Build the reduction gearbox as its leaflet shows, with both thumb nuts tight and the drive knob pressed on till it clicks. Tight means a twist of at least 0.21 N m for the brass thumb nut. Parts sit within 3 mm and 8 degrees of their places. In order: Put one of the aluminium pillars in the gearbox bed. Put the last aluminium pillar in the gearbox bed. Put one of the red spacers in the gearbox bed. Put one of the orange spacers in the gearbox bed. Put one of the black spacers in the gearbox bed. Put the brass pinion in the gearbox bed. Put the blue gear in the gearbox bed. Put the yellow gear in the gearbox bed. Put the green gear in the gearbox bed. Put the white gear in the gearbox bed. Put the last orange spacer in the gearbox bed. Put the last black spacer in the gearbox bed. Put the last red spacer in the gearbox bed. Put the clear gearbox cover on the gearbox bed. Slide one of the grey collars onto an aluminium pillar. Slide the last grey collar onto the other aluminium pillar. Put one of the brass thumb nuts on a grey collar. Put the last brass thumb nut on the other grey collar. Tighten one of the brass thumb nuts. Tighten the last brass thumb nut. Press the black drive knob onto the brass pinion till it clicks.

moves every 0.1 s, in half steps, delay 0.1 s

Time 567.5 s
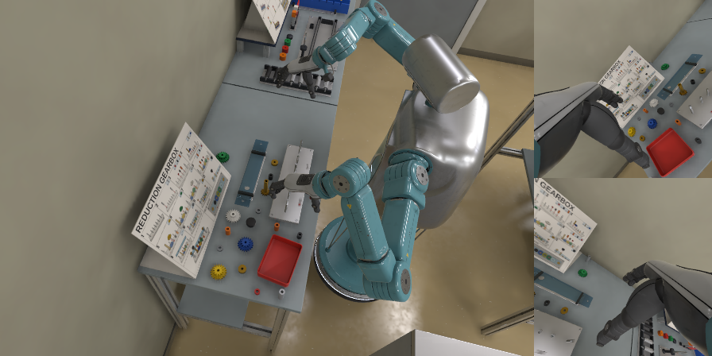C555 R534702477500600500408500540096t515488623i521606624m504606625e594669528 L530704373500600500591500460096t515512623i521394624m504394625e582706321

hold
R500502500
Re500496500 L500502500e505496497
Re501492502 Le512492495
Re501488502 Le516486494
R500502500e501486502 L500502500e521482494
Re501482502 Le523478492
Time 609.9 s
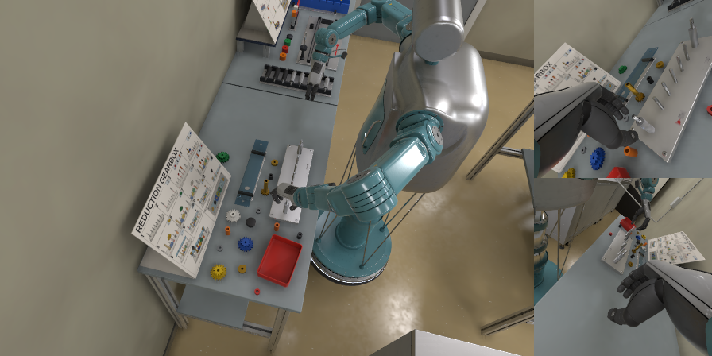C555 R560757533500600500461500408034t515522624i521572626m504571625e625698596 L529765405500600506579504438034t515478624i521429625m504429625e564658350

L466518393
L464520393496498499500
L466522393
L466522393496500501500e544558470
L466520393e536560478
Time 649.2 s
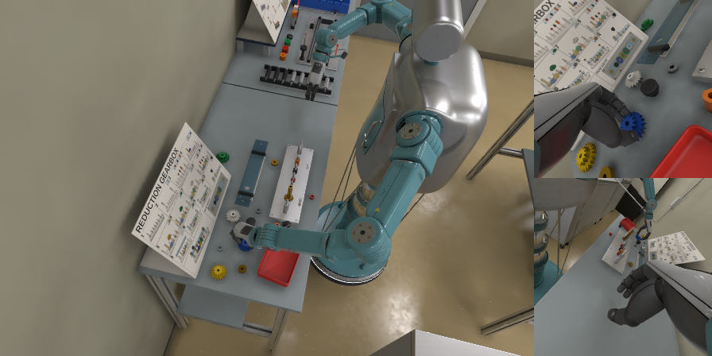C555 R560757533500600500461500408034t515522624i521572626m504571625e625698596 L496786379500600500582501443029t515478625i522433625m504435625e573700344

Li500499500m500502500
L500498500t500494499i499502500m500500499
L500486502t501489498i499504499m500501499
L504470507t501488498i499505499m500502499
L518454527500504500500t500491499i500505499m500504499
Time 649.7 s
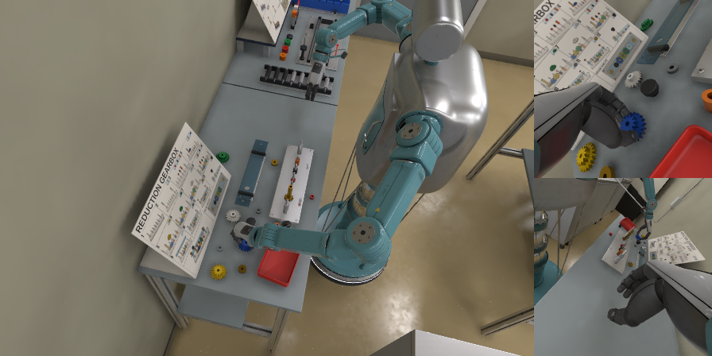C555 R560757533500600500461500408034t515522624i521572626m504571625e625698596 L497785379500600500582500443027t515477624i521433625m504436625e573700343

L535444547500508500500t500494499i500504499
L547444563500510500500
L551448573500512500500t500492499i500505499
L554452576500512500500t500491498i500505499
L553452574500512498500t500490498
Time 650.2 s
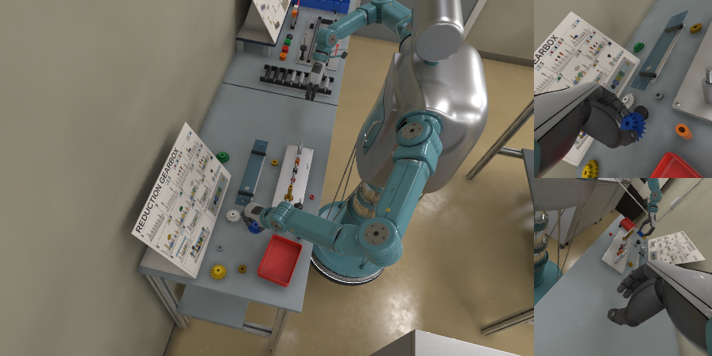C555 R560757533500600500461500408034t515522624i521572626m504571625e625698596 L506772392499600500578501437027t515477625i521433625m504437625e577693339

L554452576502512498500
L554452576502512500500t500491498m500504498
L554452576500512500500
L554452576500512500500
L554452576500512498500
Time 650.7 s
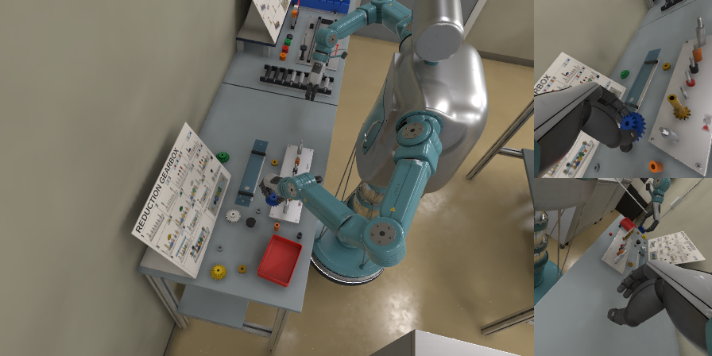C555 R560757533500600500461500408034t515522624i521572626m504571625e625698596 L520759412499600500571500429026t515476624i521433625m504437625e578690338

L552458577502512498500e471506517
L554482576502514500500
L551510573500512500500
L538548551500508498500t500492499m500503499
L518574527t500491498
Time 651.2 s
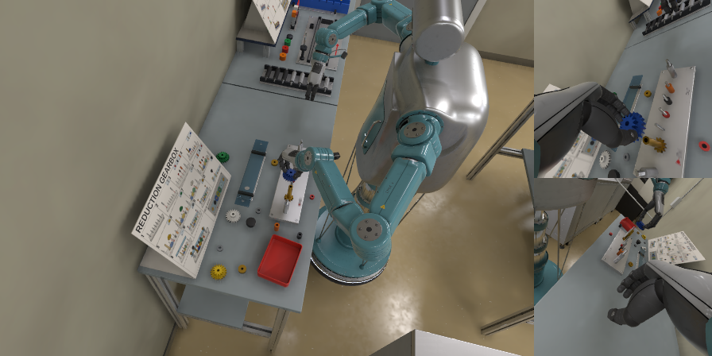C555 R560757533500600500461500408034t515522624i521572626m504571625e625698596 L534752432499600500562500422026t515476624i521433625m504437625e571695343

L508570508t499492499
L502548502t500491498
L500524502m501504499
L500508500t500494499i500503499m501503499
hold
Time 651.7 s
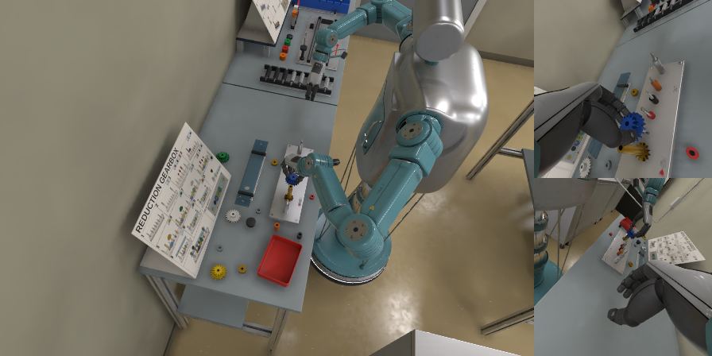C555 R560757533500600500461500408034t515522624i521572626m504571625e625698596 L537766435500600500561500421026t515476624i521433625m504437625e569703347

hold
L500502500502500500500
L498506500504500499500
L498508500504500499500
L500506500
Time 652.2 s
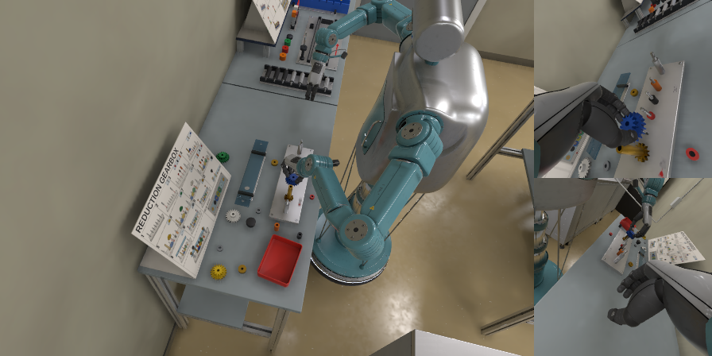C555 R560757533500600500461500408034t515522624i521572626m504571625e625698596 L537767435500600501561501421027t514477625i521433625m505437625e570703347

L500506500
L500508500
L500508500
L500508500
hold
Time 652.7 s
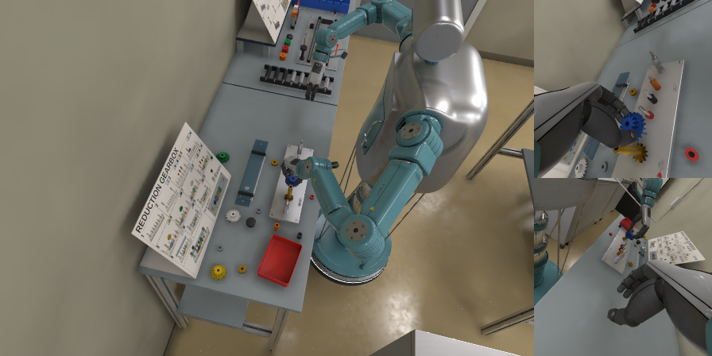C555 R560757533500600500461500408034t515522624i521572626m504571625e625698596 L537769435501600502561501421027t514477625i521433625m505437625e570703347

hold
hold
L500518500
L500538500
L502548502498500500500
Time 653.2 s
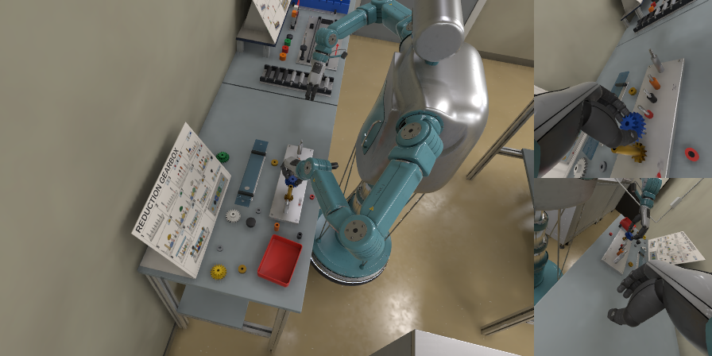C555 R560757533500600500461500408034t515522624i521572626m504571625e625698596 L537771435500600502561501421027t514477625i521433625m505437625e570704347

L500546500
L500538500
L500526500
L502512500t501493499
L500504500
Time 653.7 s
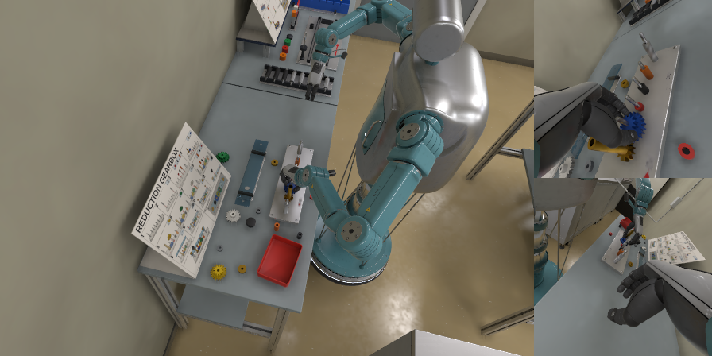C555 R560757533500600500461500408034t515522624i521572626m504571625e625698596 L537781436500600501561501421027t514477625i521433625m505437625e570709349

hold
hold
Lt501495499m500503499
Lt500498500i500501500m500501500
Lt500501500i500499500m500499500
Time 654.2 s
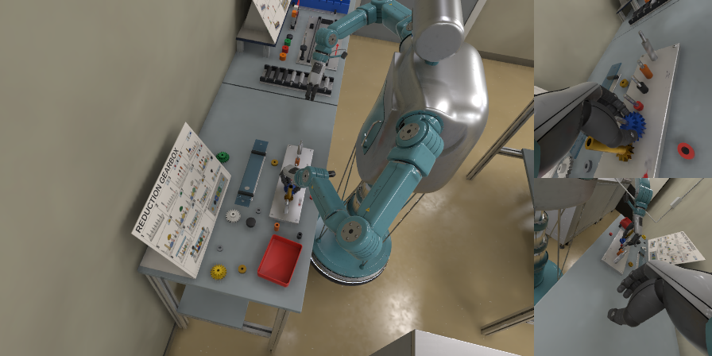C555 R560757533500600500461500408034t515522624i521572626m504571625e625698596 L537782436500600501561501421027t515477625i521433625m504437625e570710349

L500498500t500501500i500498500m500498500
Lt500502500i500498500m500498500
L500494500t500503500i500497500m500497500
L500480500t500505500i500494500m500493500e493484495
L500460500t500509500i500489500m500486500
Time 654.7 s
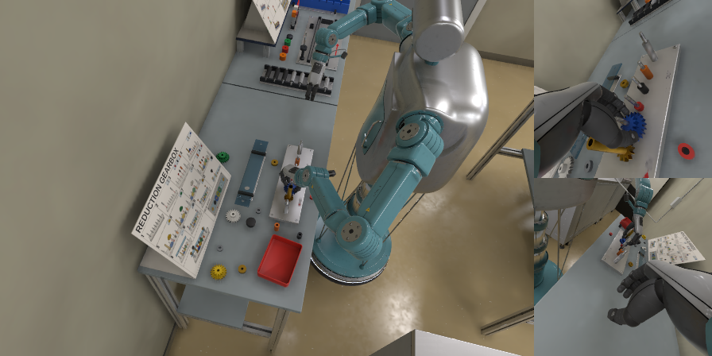C555 R560757533500600500461500408034t515522624i521572626m504571625e625698596 L537781436500600501561501421033t515480625i522430625m504434626e570709349

L499430496t500506500i500492501
L495410489i500495500
L489416468500494500500
L480438445500486498500
L470472423500476498500
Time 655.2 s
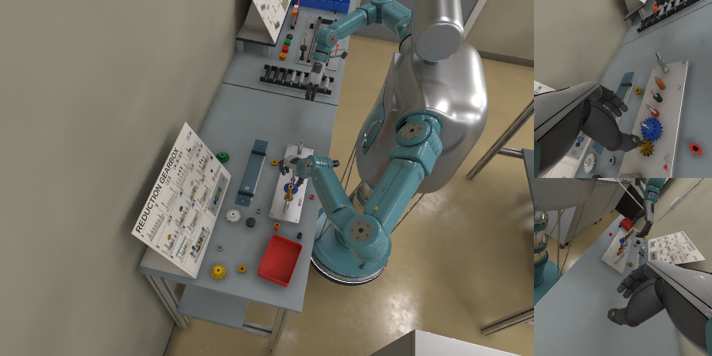C555 R560757533500600500461500408034t515522624i521572626m504571625e625698596 L535762431500600501564501423051t515486625i522421625m504420626e571699344

L463500408500470500500
L458518403500470500500
L450522405498472500500
L445524410498472500500
L442524417498470500500
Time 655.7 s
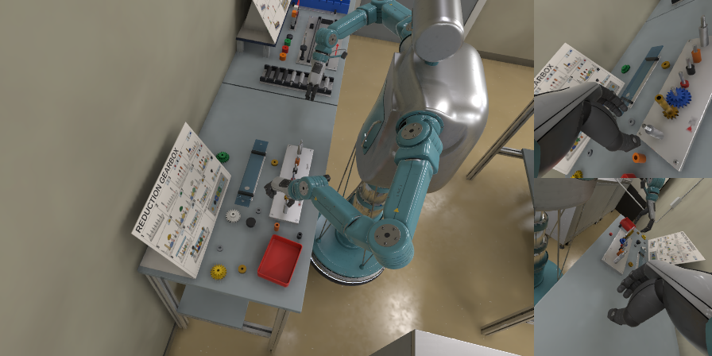C555 R560757533500600500461500408034t515522624i521572626m504571625e625698596 L524763407500600501581500441051t515486625i522421625m504420626e582689337

L437526420500468500500
L431526419500468500500
L427524420498468500500
L425524420498468500500
L423524423498468500500
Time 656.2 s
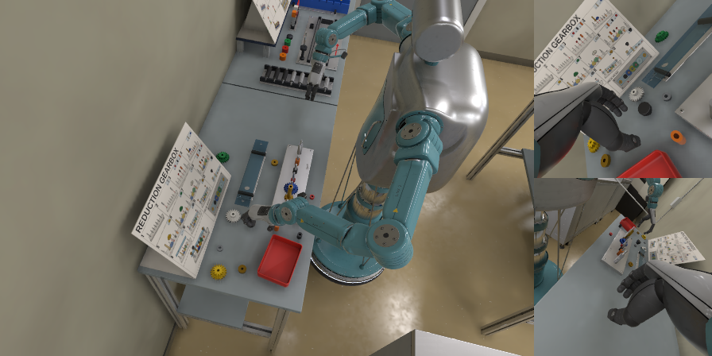C555 R560757533500600500461500408034t515522624i521572626m504571625e625698596 L506770386501600501594500467051t515486625i522421625m504420626e581690337

L425524420498468500500
L425524422498470502500e464522522
L423526423498470502500
L423524423498470500500
L428524426498470500500
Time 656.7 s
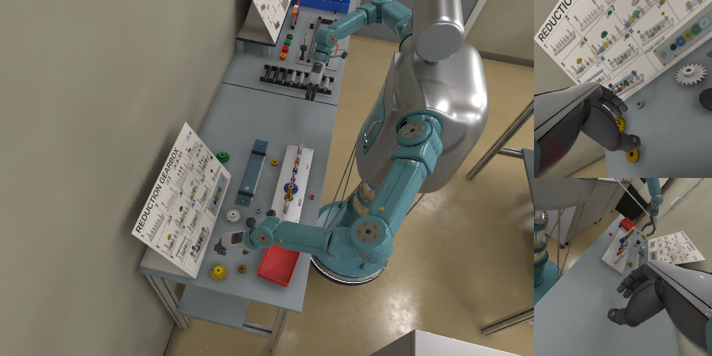C555 R560757533500600500461500408034t515522624i521572626m504571625e625698596 L486777365501600500600499495051t515486625i522421625m504420626e573696342

L444518443498476502500
L463512461498484502500
L481506480
hold
hold
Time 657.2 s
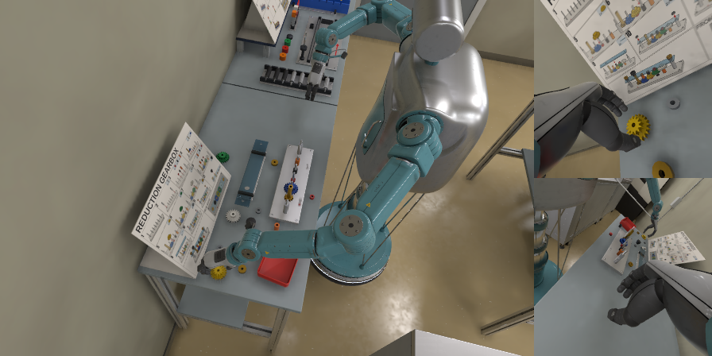C555 R560757533500600500461500408034t515522624i521572626m504571625e625698596 L476780354500600500599500510051t515486625i522421625m504420626e565702350

hold
L498510500t500493499i500505500m500506499
L496520501
L497526503t500493500m500505500
L498524500500498500500t500496500i500505500m500504500
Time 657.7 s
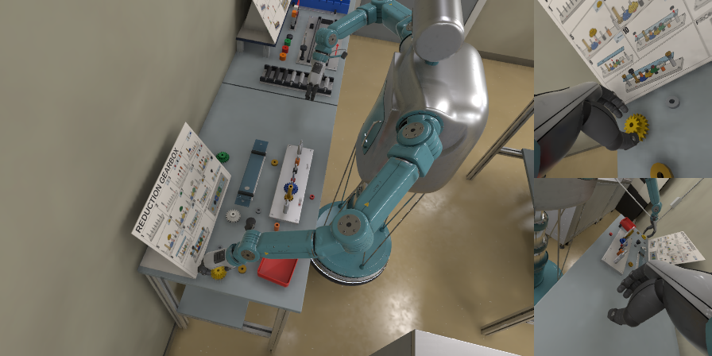C555 R560757533500600500461500408034t515522624i521572626m504571625e625698596 L475783354500600500599500510041t515481624i522425625m504425625e565703351

L500516500t500497500i500505500m500504500
Lt500496500m500505500
Li500505500m500505500
Lt500496500i500505500m500505500
Lt500499500m500505500
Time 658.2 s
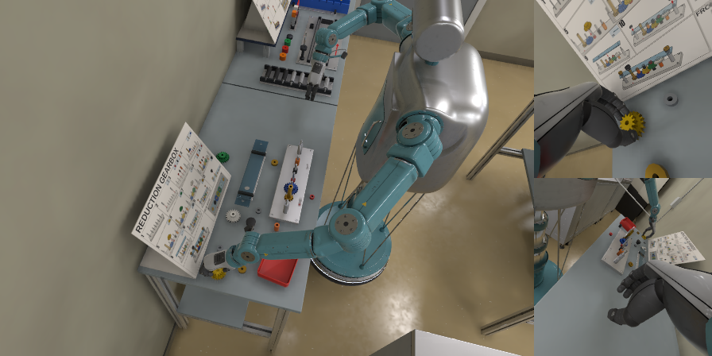C555 R560757533500600500461500408034t515522624i521572626m504571625e625698596 L475786354500600500599500511030t515476624i522431625m504432625e564705352

Lt500501500i499499500m500505500
Lm500505500
Lt500496500i500503500m499500500
L500502500t501492499i500506499m500500499
L500498500
L502484502m500501499
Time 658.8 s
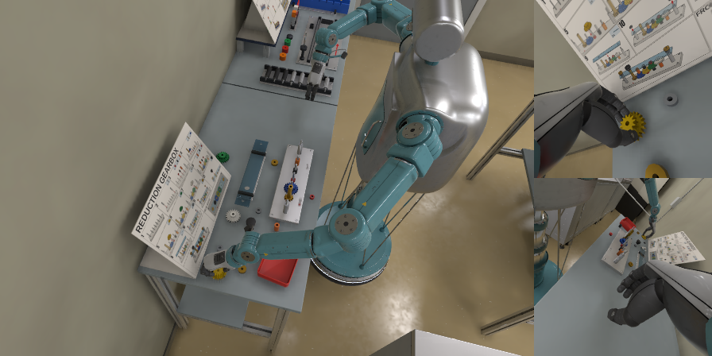C555 R560757533500600500461500408034t515522624i521572626m504571625e625698596 L475786354500600500599500511028t515476625i521432626m504435625e564705352

L504468509500502500500
L515464529500506500500m500502500
L528470551500512500500
L541478573500516500500
L548482588500518498500t500492498i500505499m500502499
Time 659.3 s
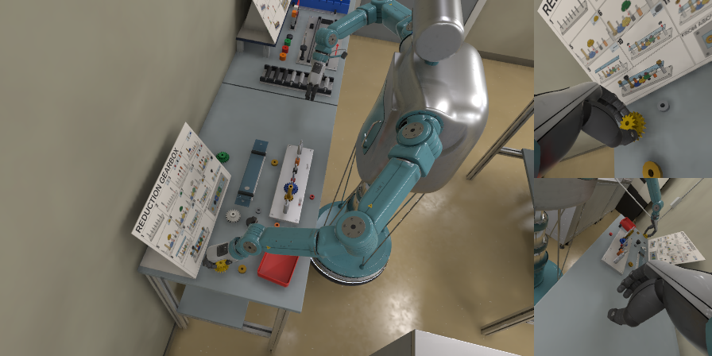C555 R560757533500600500461500408034t515522624i521572626m504571625e625698596 L478779360500600500600500507027t515476625i521433626m504435625e567701348

L552484595500520498500t500491498i500506499e515482484
L552484597500522500500i499507498
L550484597502522500500i499507498
L552484595502520498500m500503499
L552484595502520498500t501491498
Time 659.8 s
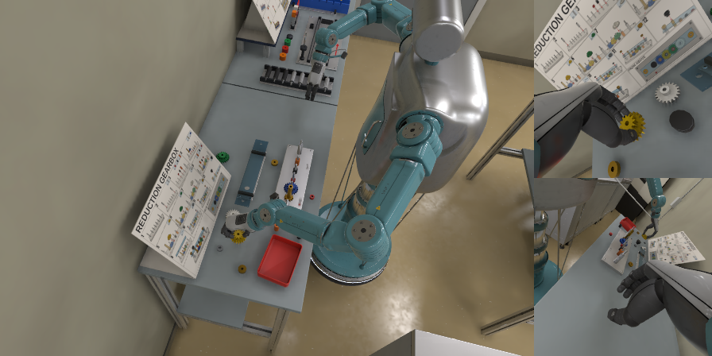C555 R560757533500600500461500408034t515522624i521572626m504571625e625698596 L491774384499600499599501488026t515475624i521433625m504435625e572698344

L552484597500520500500
L552484597500522500500
L552484597500522500500
L556484594502522498500e481508515
L561484591502524498500t501494499i500505499m501501500
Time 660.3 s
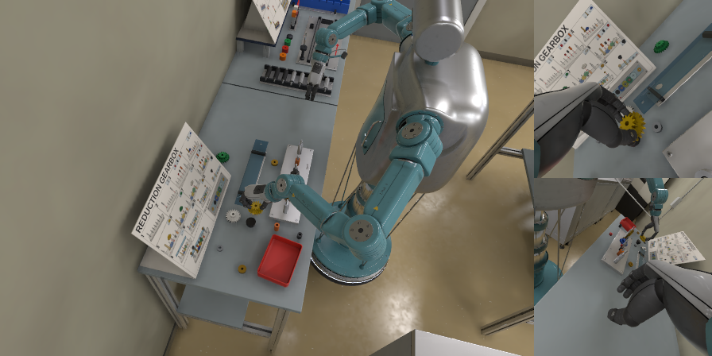C555 R560757533500600500461500408034t515522624i521572626m504571625e625698596 L505770410499600499595500470026t515475624i521433625m504436625e570700346

L566482586500522500500t501493499
L572484582500518500500t501494499
L577484577500518498500t501493499m500502499
L578484575500520498500t501492499
L577486569500520500500t501491498i499506498
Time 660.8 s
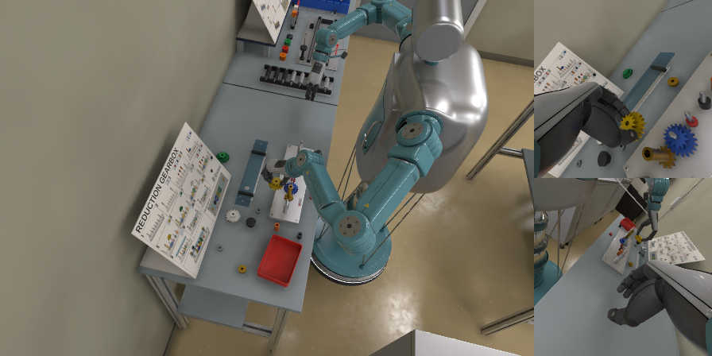C555 R560757533500600500461500408034t515522624i521572626m504571625e625698596 L524766432500600499588500453027t515476624i521433626m505435625e565705351

L571490562502518500500
L550504542502512498500
L526518523i500507499
L510516508
L502508502e497498503
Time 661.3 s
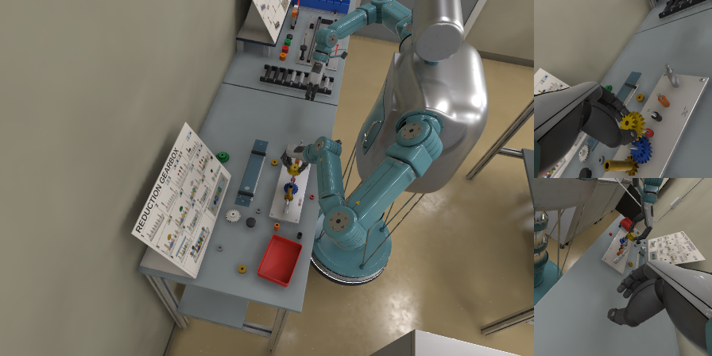C555 R560757533500600500461500408034t515522624i521572626m504571625e625698596 L539765445500600500581500442026t515475624i521432625m504435625e562712357

hold
hold
L500502498502502500500
L502504498504502501500
L502506498504500501500
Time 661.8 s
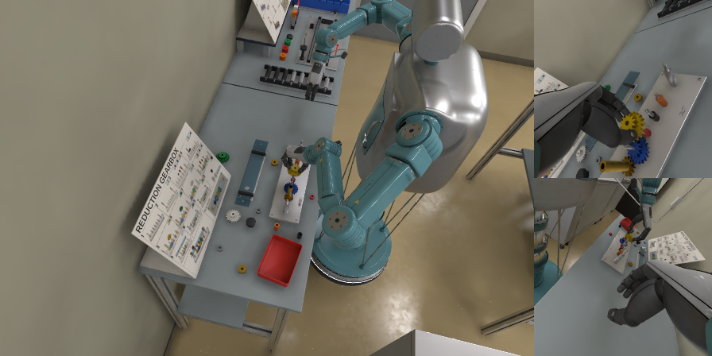C555 R560757533500600500461500408034t515522624i521572626m504571625e625698596 L539766445500600500581500441026t515475624i521433626m504435625e562711357

L500506500
L500508500
L500508500
L500508500
L500508500
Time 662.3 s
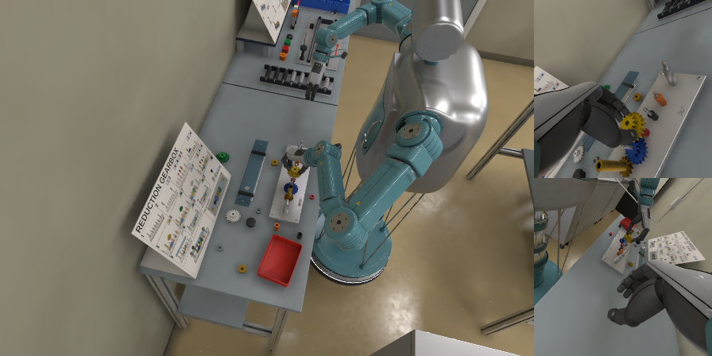C555 R560757533500600500461500408034t515522624i521572626m504571625e625698596 L539768445500600502581501441026t515475624i521433626m504435625e563712356

hold
hold
hold
L500514500
L500528500
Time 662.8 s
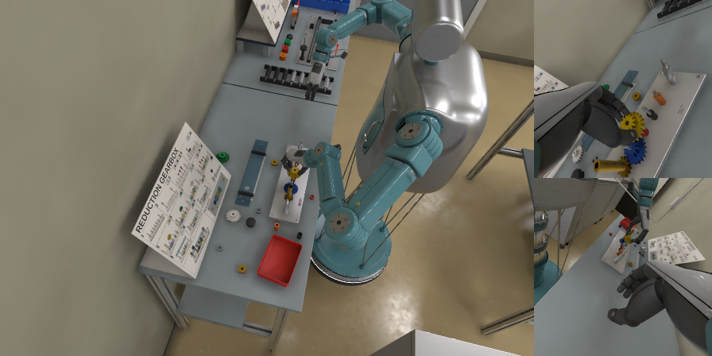C555 R560757533500600500461500408034t515522624i521572626m504571625e625698596 L539769445500600502581501441026t515475624i521433626m504435625e563712356

L502536500
L500534500
L500528500
L500522500
hold
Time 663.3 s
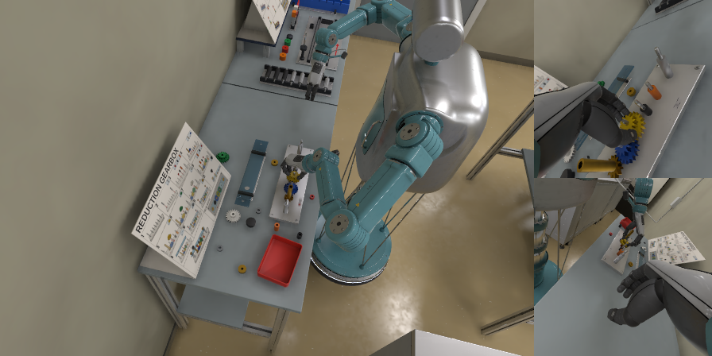C555 R560757533500600500461500408034t515522624i521572626m504571625e625698596 L539777445500600502581501441026t515475624i521433626m504435625e565716357

hold
L500500500
hold
Lt500493499i500505499
Lt500498500i500502500m500501500
Lt500501500i500499500m500499500
Lt500501500i500499500m500498500
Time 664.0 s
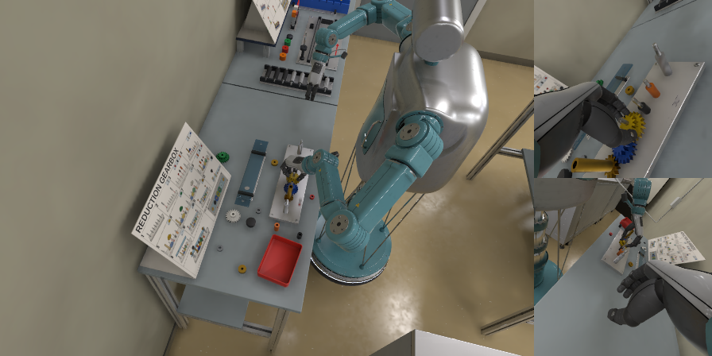C555 R560757533500600500461500408034t515522624i521572626m504571625e625698596 L539779445500600502581501441027t515476624i521432626m504435625e565716358

L500498500500502500500t500502500i500498500m500498500
Lt500502500i500497500m500497500
L500494500t500506500i500494500m500493500
L500482500t500510500i500490500m500488500
L498464500t501507500i500492499
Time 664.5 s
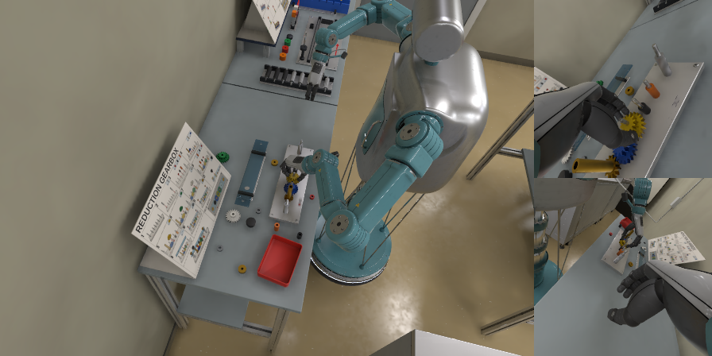C555 R560757533500600500461500408034t515522624i521572626m504571625e625698596 L539778445500600502581501441034t514479625i521428626m504431625e565716357

L485440505
L464428512
L438452524500498500500e459474526
L415486533500496500500e456490543
L404510538498496500500
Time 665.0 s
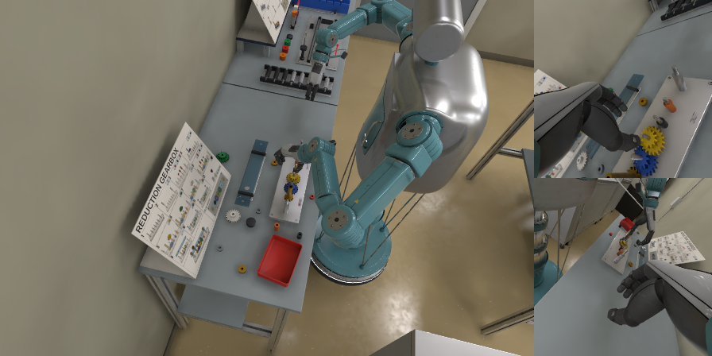C555 R560757533500600500461500408034t515522624i521572626m504571625e625698596 L532765448500600502581502441050t515486625i522421625m504421625e560711359

L402520538
L402526538500498500500
L404528536500496500500
L404526536
L404528538500496502500e469502572
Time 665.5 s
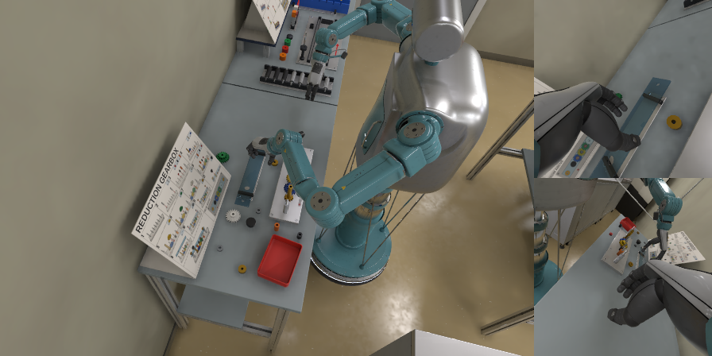C555 R560757533500600500461500408034t515522624i521572626m504571625e625698596 L507770458501600501583500444050t515486625i522420625m504421625e550713375

L402528538
L402528536498498502500
L405528535498498502500
L409526535498496502500
L430520526
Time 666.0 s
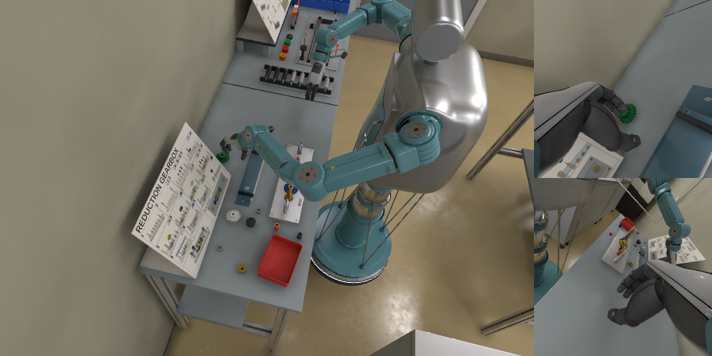C555 R560757533500600500461500408034t515522624i521572626m504571625e625698596 L481777468501600500584500445050t515486625i522420625m504421625e543713397

L453514517
L477508507
hold
hold
L500502500
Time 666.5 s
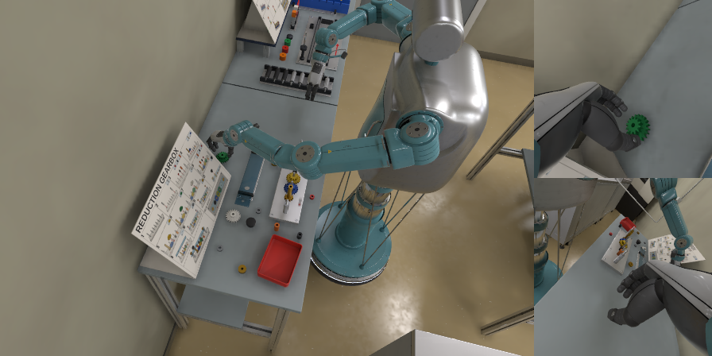C555 R560757533500600500461500408034t515522624i521572626m504571625e625698596 L470780472500600500585500447050t515486625i522420625m504421625e542712412

hold
hold
L498512500t500495500i500502500m500503500
L496522501t500493500i500505500m500505500
L496526501m500505500
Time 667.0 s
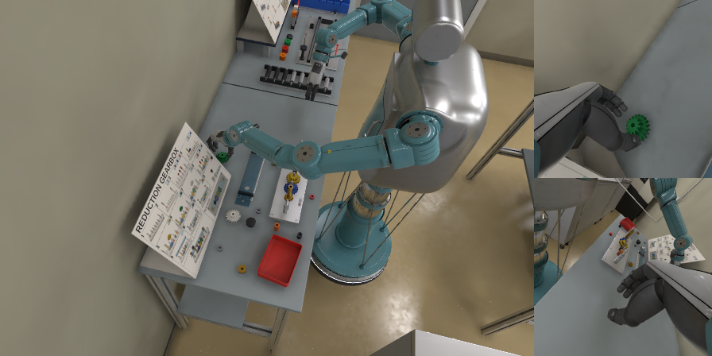C555 R560757533500600500461500408034t515522624i521572626m504571625e625698596 L470781472500600500585500447049t515485625i522421625m504421625e542712413

L498522500t500495500i500505500m500505500
L500514500t500496500i500504500m500505500
Lt500496500i500504500m500505500
L500502500t500496500i500504500m500505500
Lt500496500i500504500m500505500
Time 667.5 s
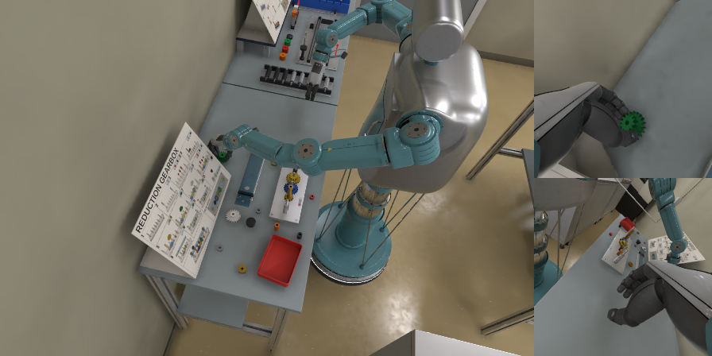C555 R560757533500600500461500408034t515522624i521572626m504571625e625698596 L470786472500600500585500447033t516477625i521428625m504429625e544714417

Lt500495500i500504500m500505500
Lt499500500i500499500m500505500
Lt500498500i499500500m500501500
Lt500494498i499503499m500501499
Lt501489498i500506499m500502499
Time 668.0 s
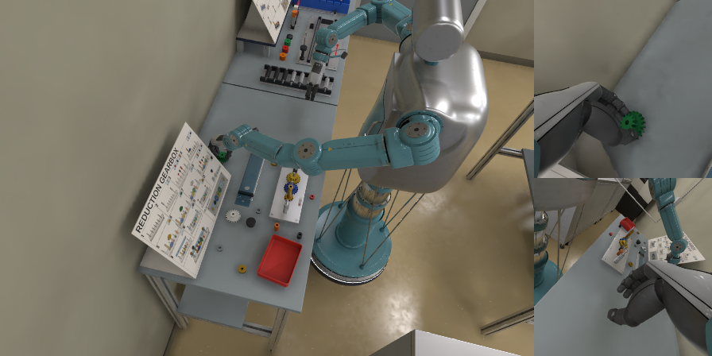C555 R560757533500600500461500408034t515522624i521572626m504571625e625698596 L470786472500600500585500447029t515476625i521430625m504434626e544714417

L500498500t501489497i500506499
L502482500t500490498m500503499
L512466497m500504499
L537462492500498498500i500507499
L564466484e496494407
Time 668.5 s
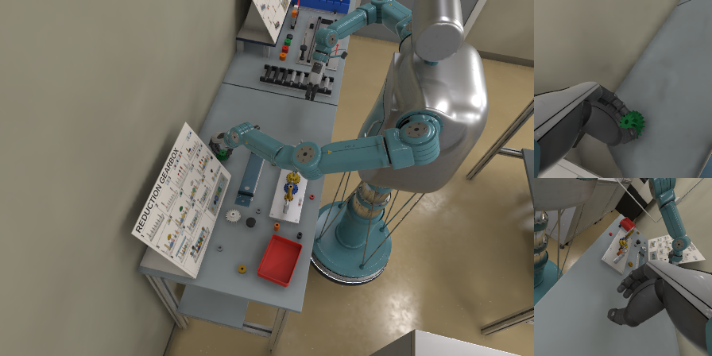C555 R560757533500600500461500408034t515522624i521572626m504571625e625698596 L472781472500600500585500447026t515473624i521430625m504434626e543713413

L585470479500498500500e504496401
L601472475500496500500e514500407
L609472476
L611474475500496498500
L609474476
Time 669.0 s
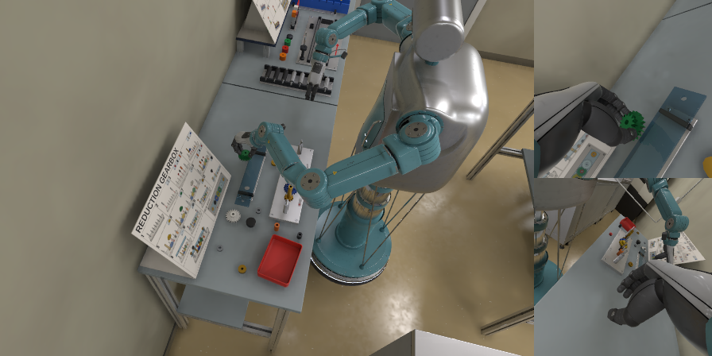C555 R560757533500600500461500408034t515522624i521572626m504571625e625698596 L496773466499600500586501449026t515473624i522431626m504434626e545713388

L609474476500496498500
L611474475e520500452
L611474475500496498500e518500459
L609476474e519504467
L607476474500498498500e521508477
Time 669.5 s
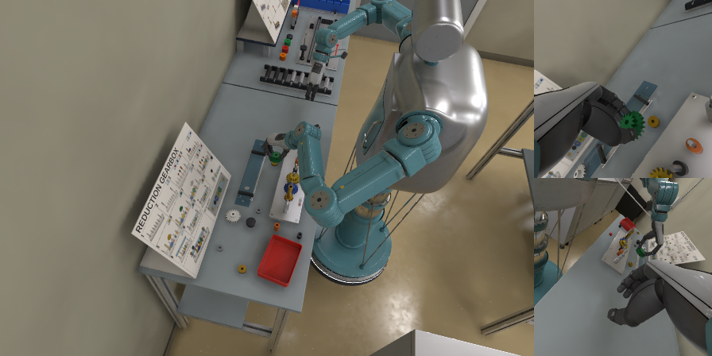C555 R560757533500600500461500408034t515522624i521572626m504571625e625698596 L525766459499600501588501453026t515473624i522431626m504434626e551714374

L590488480500498498500e517510484
L559508487
L527518494
L510512498498500498500
hold
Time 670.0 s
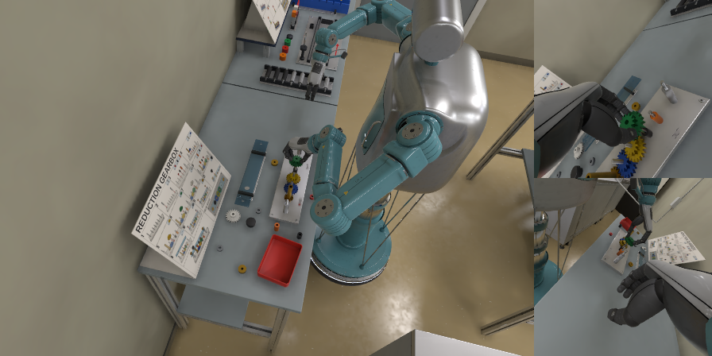C555 R560757533500600500461500408034t515522624i521572626m504571625e625698596 L541766455500600501589501454026t515473624i522431626m504434626e555717370

hold
Lt502491498i499506498m500504498
L500502500
L502506500502502500500
L502510500
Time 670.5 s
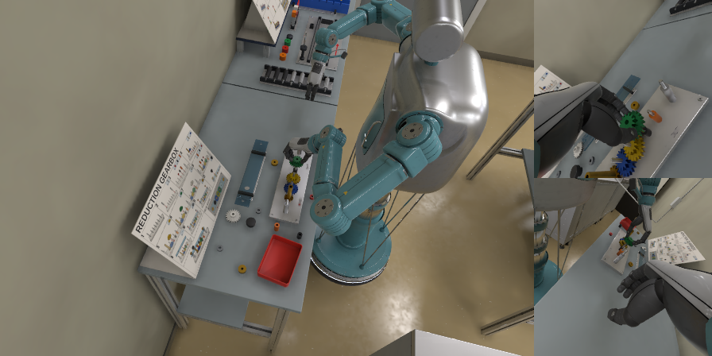C555 R560757533500600500461500408034t515522624i521572626m504571625e625698596 L542766455500600500588500453026t516474625i521431625m504435625e555717370

L502508498
L500506500500500502500
L500508500
L500508500
L500508500t499491498m501502499
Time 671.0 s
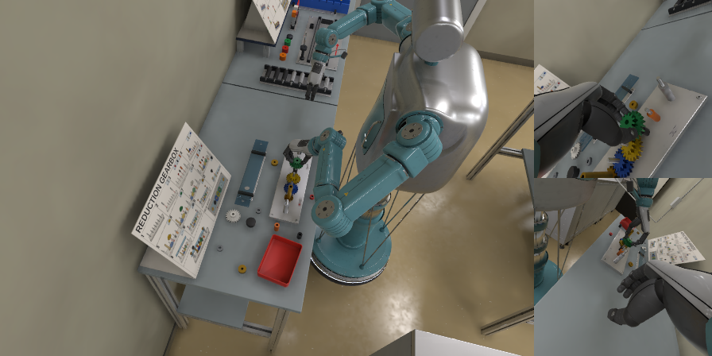C555 R560757533500600500461500408034t515522624i521572626m504571625e625698596 L542768455499600501588501453026t517474625i521431625m504435625e557718369

L500506500
hold
hold
hold
L500510500502500498500
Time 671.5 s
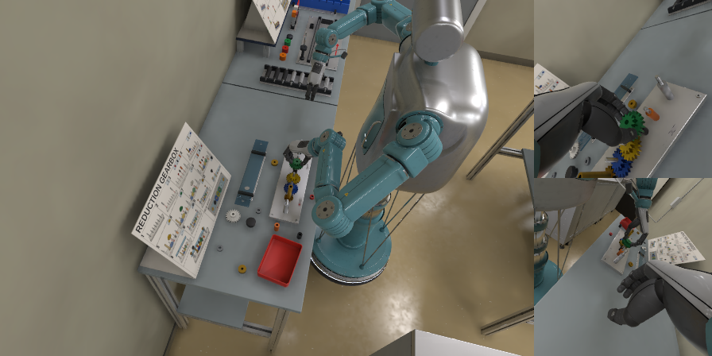C555 R560757533500600500461500408034t515522624i521572626m504571625e625698596 L542769455499600501588501453026t515474625i521431625m505434625e557719369

L500522500
L500526500
L500524500
L500520500
L500516500
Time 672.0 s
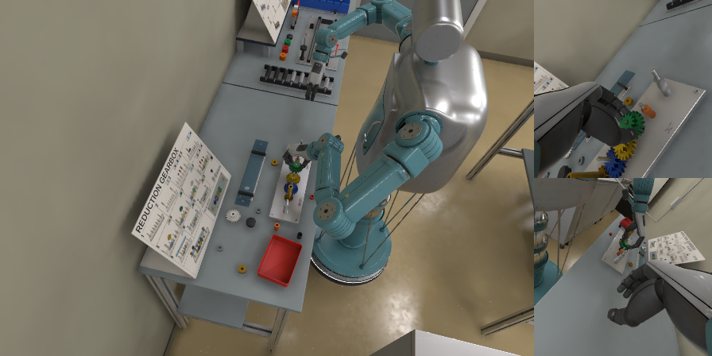C555 R560757533500600500461500408034t515522624i521572626m504571625e625698596 L542775455500600502588500453026t515474625i521431625m505434625e558720369

L502510500
hold
L500500500
L500500500500502498500
hold
L500500500500500500500
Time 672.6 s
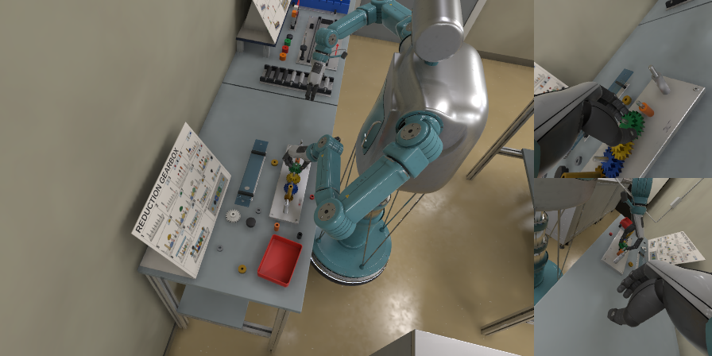C555 R560757533500600500461500408034t515522624i521572626m504571625e625698596 L542776455501600502588500452026t515473624i521431625m505434625e559721369

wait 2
Lt501493498i500504499
Lt500498500i500501500m500501500
L500500500500502500500t500501500i500499500m500499500
Lt500501500i500499500m500498500
L500498500t500502500i500498500m500498500
